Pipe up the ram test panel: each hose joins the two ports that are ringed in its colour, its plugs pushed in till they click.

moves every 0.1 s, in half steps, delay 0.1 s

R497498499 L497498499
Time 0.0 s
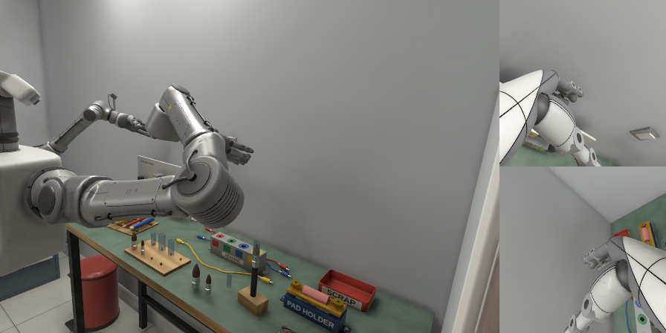C513 R488532475541518589581538455104t509490633i525612635m507613635r489613631e482540372 L385537588588524458467467412104t509510633i525388635m507387635r489387631e271578561

B499496499
B498485495
L501498494 B496471491
R509502489 B494458487
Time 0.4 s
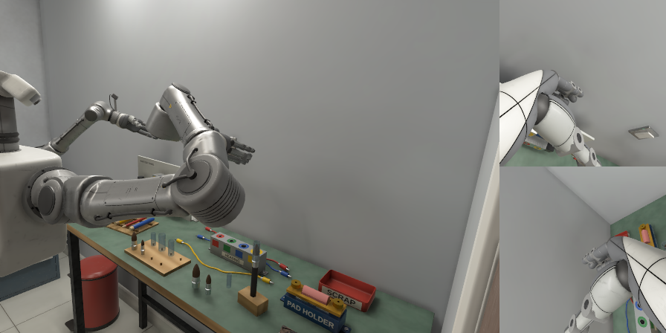C513 R490531473542518589581537454104t509490633i525612635m507613635r489613631e484539369 L388537586587524457466466412104t509510633i525388635m506387635r489387631e273578560

B492448484
B490441482
B490440482
B491443483
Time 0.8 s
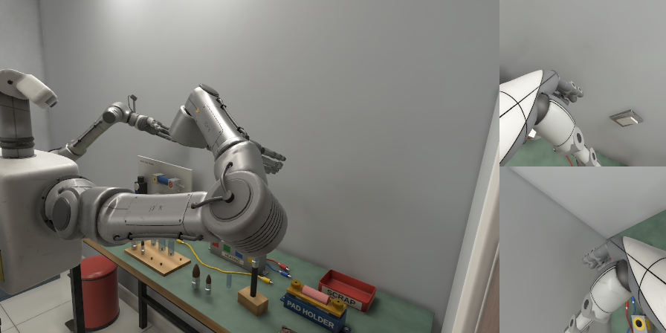C513 R513532450546518587578538451104t509490633i525612635m507613635r489613631e499540350 L417537568585525453462467414104t509510633i525388635m506387635r489387631e297578550

B492450485
B494460487
B496473491
B498487496
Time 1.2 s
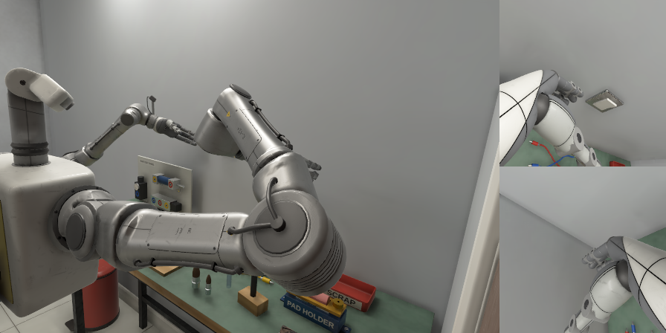C513 R531532430550517585576538448104t509490633i525612635m507613635r489613631e513539330 L440537552583525450459467415104t509510633i525388635m507387635r489387631e321578539

hold
B500500500
B500499499
B500497499
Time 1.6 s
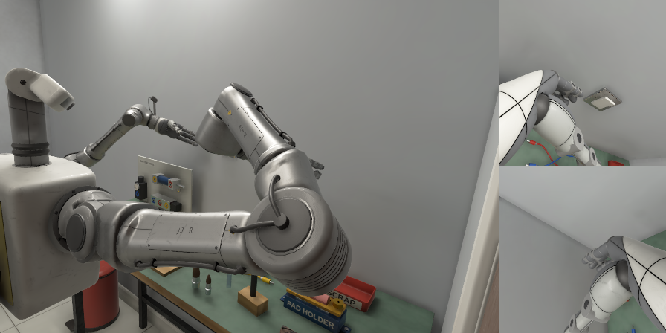C513 R530532430550518585576537447104t509490633i525612635m507613635r489613631e515539327 L440537553583524449458466416104t509510633i525388635m506387635r489387631e324578537

B500495499
B499494499
B499494498
B499494498
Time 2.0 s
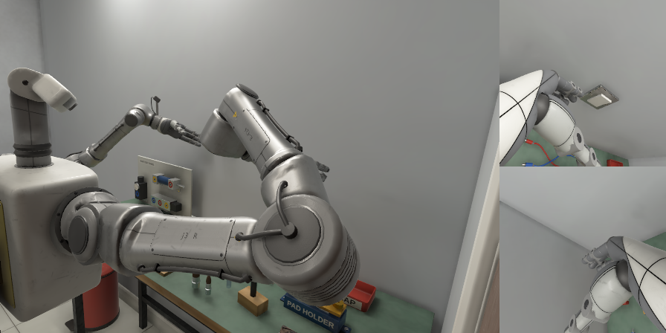C513 R534532427551518584576538447104t509490633i525612635m507613635r489613631e516540325 L443537550582525449458467416104t509510633i525388635m507387635r489387631e326578536

B499493498
B499492498
B499492497
B499491497
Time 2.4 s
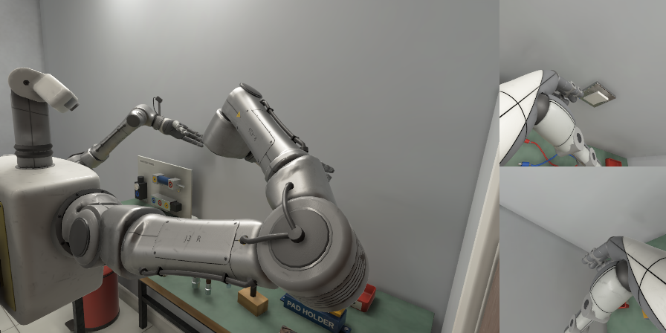C513 R536532424551518584575538446104t509490633i525612635m507613635r489613631e518540322 L446537548582524448457467416104t509510633i525388635m507387635r489387631e329578535

B498491497
B498490497
B498490497
B499489497
